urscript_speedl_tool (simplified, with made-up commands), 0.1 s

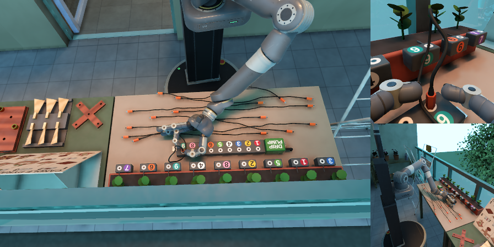R -78 949 310, -63 20 -75, -77 0 64, 23, tips 0 -25 157, 30 125 156, 0 21 160, -30 123 159. Base. Camera 1009, -6 91 41, 100 7 0

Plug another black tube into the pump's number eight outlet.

speedl(in_tool([0.003, 0.002, -0.033, 0.00, 0.00, 0.00]), a=5)
rq_move(217)
set_thumb([0.000, 0.000, 0.000])
set_index([0.000, 0.000, 0.000])
set_middle([0.000, 0.000, 0.000])
set_ring([0.000, 0.000, 0.000])
set_base([0.000, 0.000, 0.00])
